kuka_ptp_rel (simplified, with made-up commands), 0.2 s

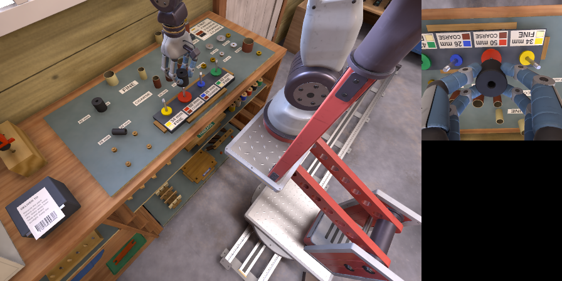R joints -20 11 131 1 38 -70, 645 134 973, 0 1 -100, 2 100 1, 26, tips 19 -21 146, 18 21 146, -18 20 146, -18 -22 146. Torso joints 408. Base. Camera 228 465 1444, 32 -38 -87, -75 -66 1

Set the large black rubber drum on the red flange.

PTP_REL {A1 -0.02, A2 0.27, A3 0.15, A4 0.01, A5 -0.42, A6 0.01}
GRIP(11.0)
